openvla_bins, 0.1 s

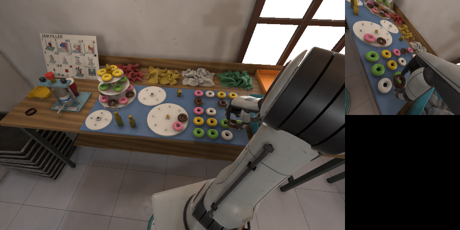R 315 36 793, 0 65 76, -47 -67 58, 33, tips 21 28 177, 21 103 178, 9 62 97, -14 59 86, -31 57 78. Base. Camera 726, 0 -65 -76

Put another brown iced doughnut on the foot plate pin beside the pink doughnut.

111 121 126 128 135 136 32 128 128 128 128 128 128 128 128 128 128 128 128 128 128 128 128 128 128
